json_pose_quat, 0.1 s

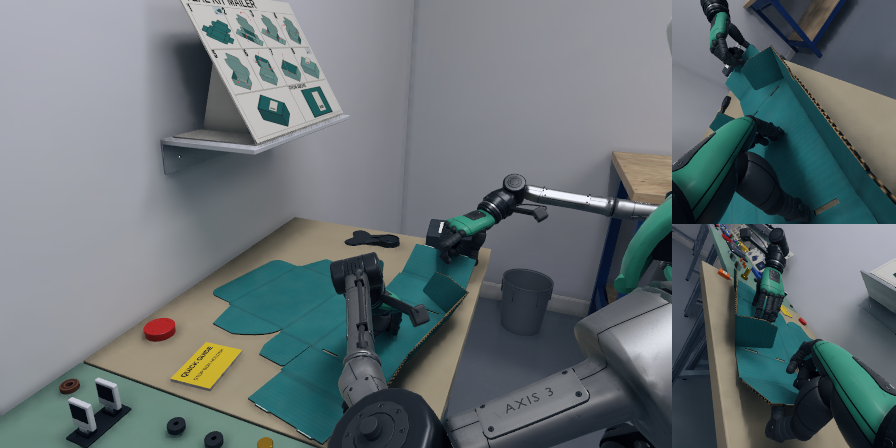R 497 -223 58, 13 32 -94, 32 88 34, 26, tips 17 17 106, 17 74 108, 7 44 74, -10 40 66, -22 39 60. L 487 65 15, 20 1 -98, -11 99 -2, 96, tips 15 10 123, 21 -103 125, 4 -105 126, -13 -105 122, -28 -102 104. Base. Camera 66 636 521, 63 -69 -37, -74 -68 1
{"right": {"position": [0.497, -0.223, 0.058], "rotation": [0.036, 0.169, 0.970, 0.170], "gripper": 0.026, "thumb": [0.017, 0.017, 0.106], "index": [0.017, 0.074, 0.108], "middle": [0.007, 0.044, 0.074], "ring": [-0.010, 0.040, 0.066], "little": [-0.022, 0.039, 0.060]}, "left": {"position": [0.487, 0.065, 0.015], "rotation": [0.102, -0.054, 0.993, -0.003], "gripper": 0.096, "thumb": [0.015, 0.010, 0.123], "index": [0.021, -0.103, 0.125], "middle": [0.004, -0.105, 0.126], "ring": [-0.013, -0.105, 0.122], "little": [-0.028, -0.102, 0.104]}, "base": [0.000, 0.000, 0.000]}

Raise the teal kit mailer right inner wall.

{"right": {"position": [0.498, -0.225, 0.055], "rotation": [0.034, 0.169, 0.972, 0.161], "gripper": 0.024, "thumb": [0.016, 0.018, 0.107], "index": [0.017, 0.069, 0.108], "little": [-0.021, 0.040, 0.060]}, "left": {"position": [0.485, 0.065, -0.002], "rotation": [0.092, -0.052, 0.994, 0.007], "gripper": 0.084, "thumb": [0.019, 0.006, 0.124], "index": [0.022, -0.103, 0.126], "middle": [0.005, -0.108, 0.126], "little": [-0.028, -0.104, 0.103]}}
